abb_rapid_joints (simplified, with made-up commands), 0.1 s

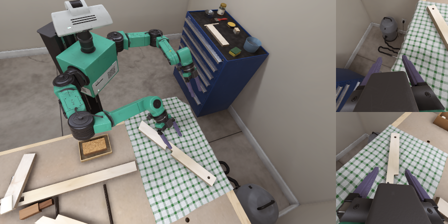R joints 99 41 -102 105 51 -75 86, 622 -156 113, 67 -17 -72, -24 -97 0, 78. L joints 86 53 -75 103 69 -68 32, 623 173 148, 61 -22 -77, -34 -94 -1, 59. Torso joints 706. Camera 630 -545 897, -11 56 -82, 91 39 14
T_ROB_R: MoveAbsJ [99.1,41.5,-102.0,105.4,51.0,-75.4,85.5], v10, fine, tool0;
T_ROB_R: g_MoveTo 77.7;
T_ROB_L: MoveAbsJ [85.9,52.5,-74.5,103.1,69.4,-67.8,32.0], v10, fine, tool0;
T_ROB_L: g_MoveTo 59.0;
Set_torso [706.2];

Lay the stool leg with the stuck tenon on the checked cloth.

T_ROB_R: MoveAbsJ [101.8,42.7,-98.2,113.0,54.3,-83.0,87.6], v400, fine, tool0;
T_ROB_L: MoveAbsJ [85.6,52.5,-74.7,103.1,69.1,-67.5,32.1], v20, fine, tool0;
Set_torso [708.8];
